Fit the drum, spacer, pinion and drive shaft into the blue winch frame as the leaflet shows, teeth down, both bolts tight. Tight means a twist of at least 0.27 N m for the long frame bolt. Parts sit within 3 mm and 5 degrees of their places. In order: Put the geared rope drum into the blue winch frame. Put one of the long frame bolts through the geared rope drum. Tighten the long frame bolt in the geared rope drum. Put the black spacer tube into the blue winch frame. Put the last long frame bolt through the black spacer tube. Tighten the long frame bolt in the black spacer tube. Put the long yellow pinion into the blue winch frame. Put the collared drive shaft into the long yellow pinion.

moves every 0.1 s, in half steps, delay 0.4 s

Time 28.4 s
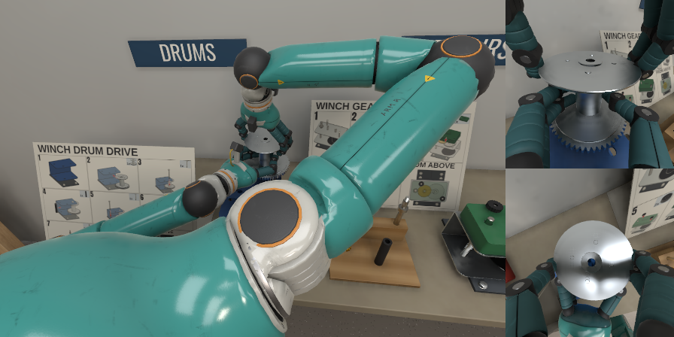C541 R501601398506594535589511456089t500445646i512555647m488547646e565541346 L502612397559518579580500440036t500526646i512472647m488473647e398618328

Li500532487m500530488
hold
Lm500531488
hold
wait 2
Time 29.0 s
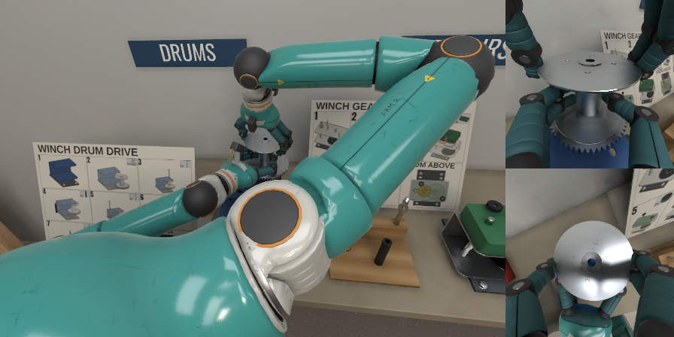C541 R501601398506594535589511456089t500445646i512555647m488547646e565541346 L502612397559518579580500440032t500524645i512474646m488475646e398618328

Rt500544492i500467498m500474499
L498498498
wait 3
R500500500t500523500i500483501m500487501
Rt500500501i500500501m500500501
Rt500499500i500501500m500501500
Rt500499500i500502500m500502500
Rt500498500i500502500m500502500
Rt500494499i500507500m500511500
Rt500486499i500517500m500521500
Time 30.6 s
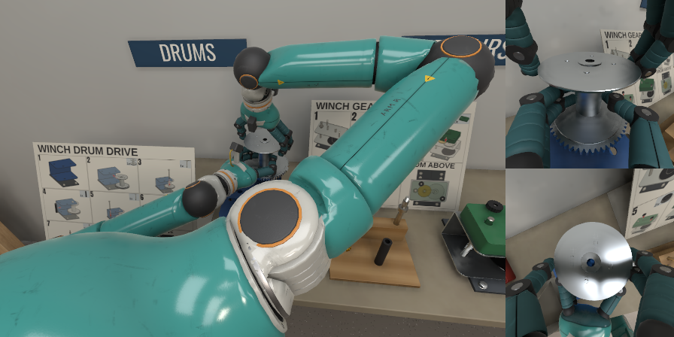C541 R501601398506593535589511456100t500439646i512560647m488553647e565541346 L502612397559518579580500440032t500523644i512474646m488475646e398618328

Rt500501500
hold
hold
R500490498
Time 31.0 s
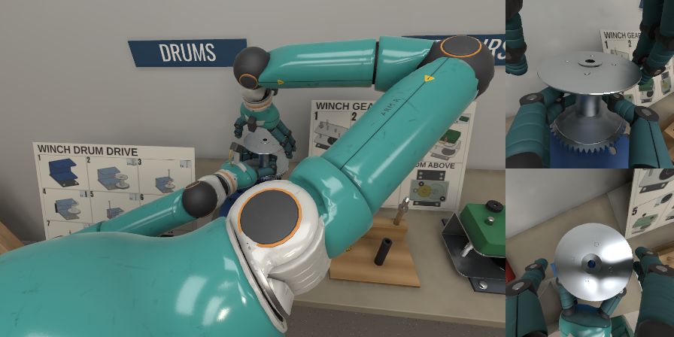C541 R501601398506594535589511456126t500428645i512573647m488572646e565541346 L502612396559518579580500440032t500523644i512474646m488475646e398618328

R500472498
R504458502
R512450503498498498500
R529456507494492497500 L495496491
R550470512490486497500 L485496478
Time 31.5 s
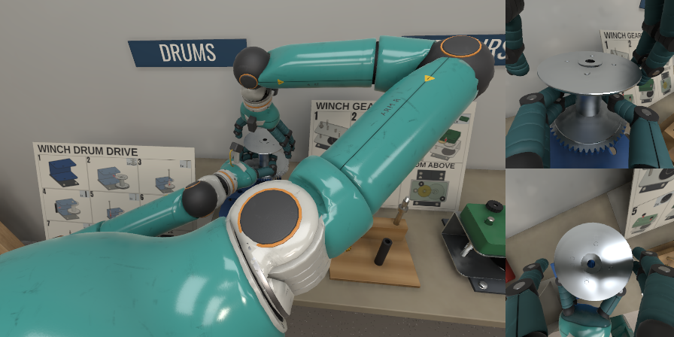C541 R501600398506594535589510456124t500429645i512570647m488570647e565541346 L502612397559518579580500440032t500523644i512474646m488475646e398618328

R562482515490482497500 L476496469
R564486514490482497500 L471494463e471514489
R554490512490484497500 L471494459e469512490
R537492510492488497500 L471494459e471512489
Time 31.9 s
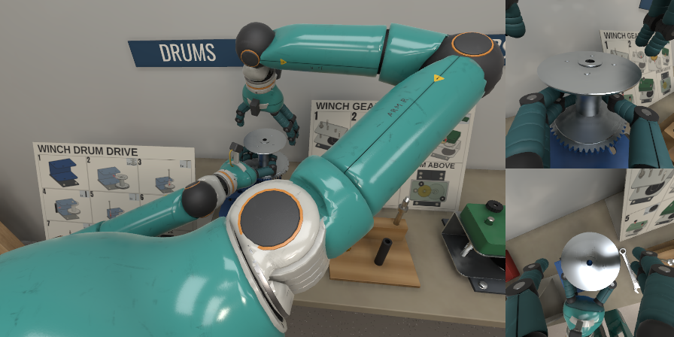C541 R504591399506594533590509458124t500429645i512570647m488570647e566539344 L501612396559518579580500440032t500523644i512474646m488475646e397618328

R521496506 L474494465e474512489
R508498501500498498500 L479494472e481510490
L488496481t500464481m500532487e489506493
R500500498500500500500 L495494491e496502498
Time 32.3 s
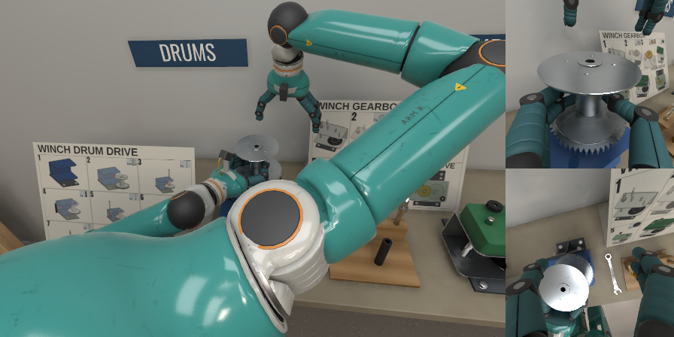C541 R517587401504597526595504470124t500429645i512570647m488570647e571540338 L496611388559518579580500440032t500523644i512474646m488475646e391621325

Le500498502
hold
hold
hold
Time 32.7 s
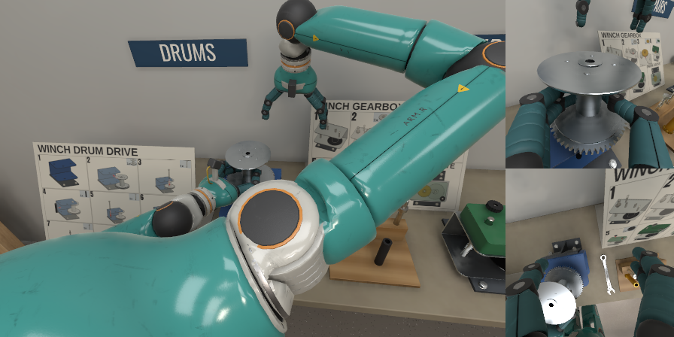C541 R520587402504597524596502473124t500429645i512570647m488570647e571540337 L491611382559518579580500440032t500523644i512474646m488475646e387624323

B499500499
B492500489
B480501472
B468503455
B462504446
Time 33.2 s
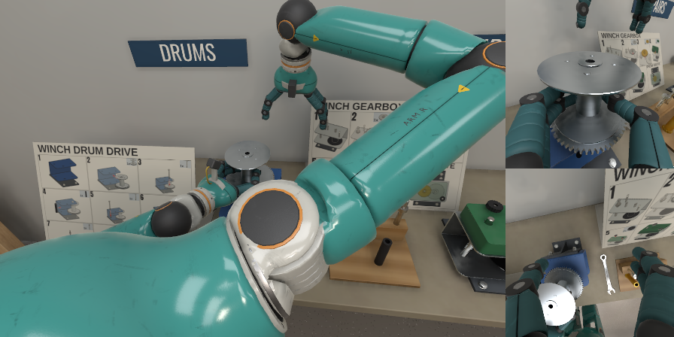C541 R520587402504597524596503472124t500429645i512570647m488570647e571540337 L491611382559518579580500440032t500524644i512474646m488475646e387624323

B463503448
B470502458
B483501476
hold
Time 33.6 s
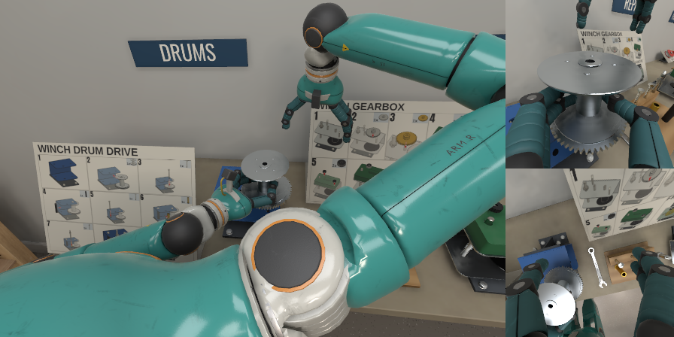C541 R535587386507597523593503463124t500429645i512570647m488570647e577540320 L504611368566518573574500432032t500524644i512474646m488475646e392624321

hold
hold
hold
hold
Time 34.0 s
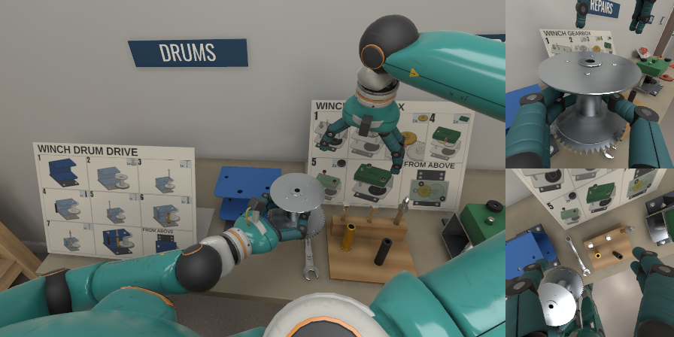C541 R549587364509597523589503454124t500429645i512570647m488570647e585540291 L516610350574517565566501425032t500524644i512474646m488475646e402624314

hold
hold
hold
hold
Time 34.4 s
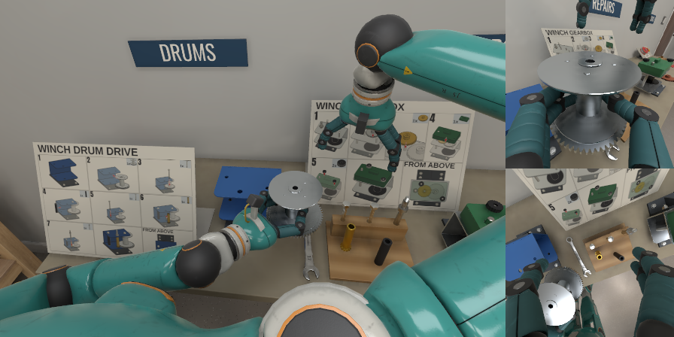C541 R548587366509597523589503454124t500429645i512570647m488570647e585540292 L515611352573518566567500425032t500524644i512474646m488475646e401624315

hold
R500506500497486497500t500509500i500492500m500491500 L491512497500494500500
R501514502494470496500t500512500i500488500m500488500 L480530496500490500500
R501522502491456492500t500511500i500489500m500489500 L470548493498484501500e488536464
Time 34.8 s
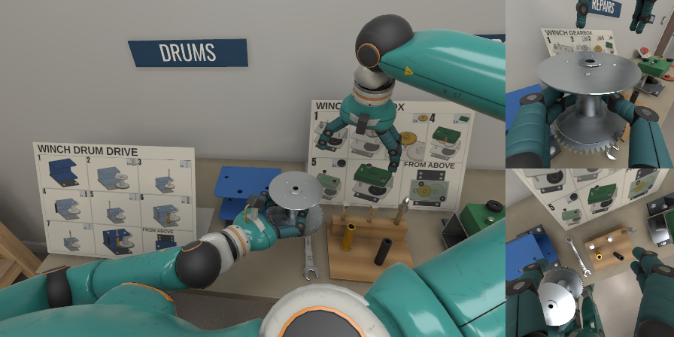C541 R548587366509597523589503454124t500429645i512570647m488570647e585540291 L515611352573518565567500425032t500524644i512474646m488475646e401624315

R502526499489442491500t500507500i500489500m500489500 L466554492500482500500e488538458
R503530501487434492500t500505500i500489500m500488500 L467558496500482500500e485538456
R503532501487430492500t500505500i500489500m500488500 L470556499500486500500e489542447
R503532501487430494500t500506500i500489500m500489500 L476546504502490499500e490540444
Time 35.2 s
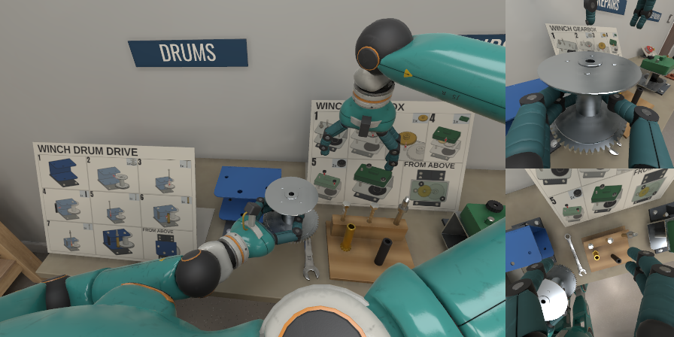C541 R548589366508597521595499468105t500438645i512560647m488560647e585540292 L512616351570518569570500429032t500524644i512474646m488475646e401627312

R501532502488430496500t500507500i500489500m500488500 L478542505
R501532502488430496500t500508500i500491500m500495500 L482538508
R501532504488428496500t500509500i500495500m500495500 L482540510e487516473
R503532503489428497500t500509500i500497500m500497500 L489532510m500532486e494516468
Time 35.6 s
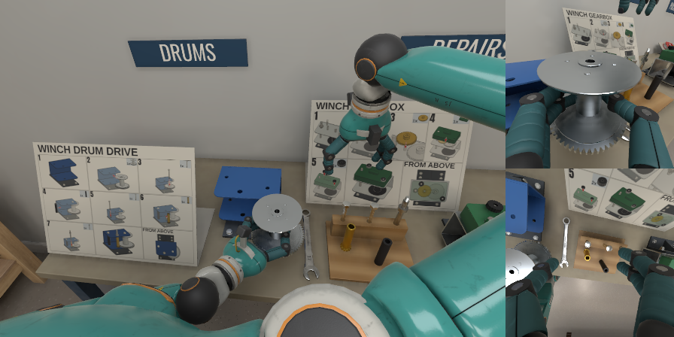C541 R548596366506599515598491518085t500445646i512548647m488547647e584541294 L505629351561518577578500438032t500524644i512474646m488475646e398636302

R503532501489428499500t500504500i500499500m500499500 L492522507e497512473
R503530501490430501500t500508500i500491499m500490499 L496508501500500500500e500506487
R503532501490432501500t500503500i500499500m500499500 L497502499e501502496
R503534501494442500500t500510499i500493499m500493499 Le501500502
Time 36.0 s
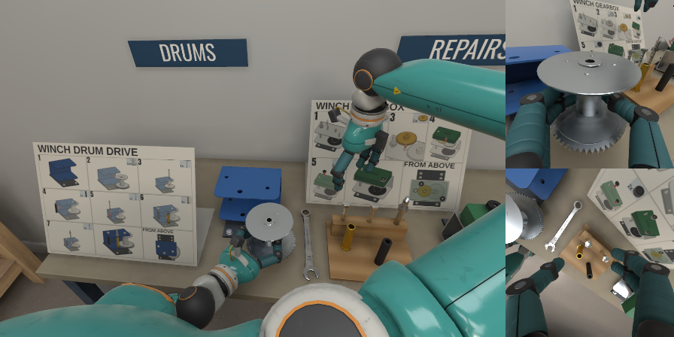C541 R549603367503600508575492566067t500455646i512539647m488539647e584543297 L501638353560518578579500439032t500524644i512474646m488475646e394640294

R500536500496456501500t500501500i500503500m500503500
R500536500496476501500m500503500
R500528500
R499516498t500498500
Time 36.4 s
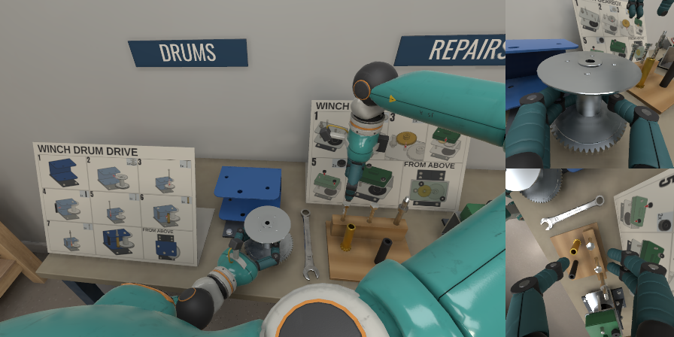C541 R549610367501600502533498594056t500461646i512534647m488534646e583544300 L501640354560518578579500439032t500524644i512474646m488475646e394642290

R499504498
hold
hold
hold
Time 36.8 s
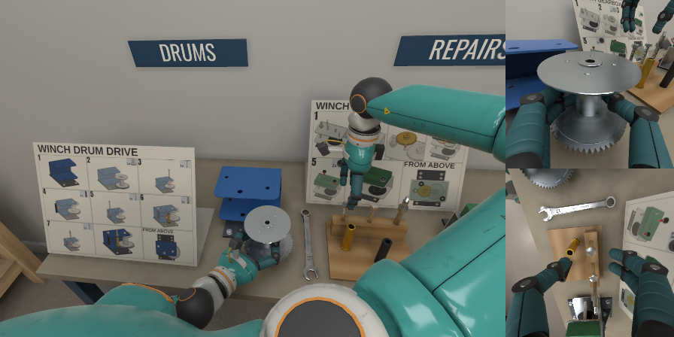C541 R549617367500600499518500598056t500463646i512536647m488536646e583546302 L501640354560518578579500439032t500524644i512474646m488475646e394642291

hold
L500496500
L501496502
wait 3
Rt500508500i500492500m500492500 L499498509500498500500
Rt500512500i500488500m500488500 L498500520
